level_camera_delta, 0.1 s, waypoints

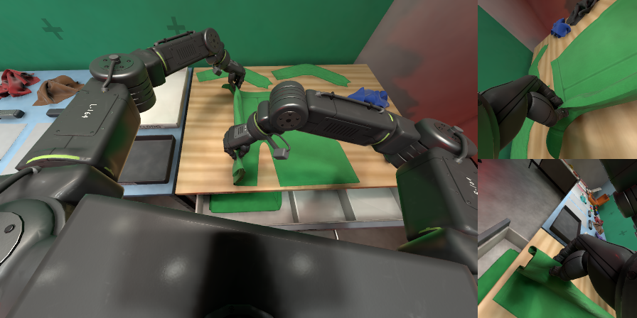R -5 395 217, 1 100 0, -100 1 4, 0, tips 11 31 105, 18 43 106, 5 43 106, -9 36 101, -24 40 92. L -5 448 572, 0 100 0, -94 0 -34, 0, tips 16 -27 104, 18 -40 105, 4 -37 105, -10 -38 103, -23 -40 92. Base. Head 10 62. Camera 687, 0 89 47, 100 0 0

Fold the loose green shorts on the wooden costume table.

R504500500500500500500t508541474i497476487m499489493r501497498l500501500 L503500500500501500500t502464480i496522487m501511493r500499500l500499500 B516427501 E497496
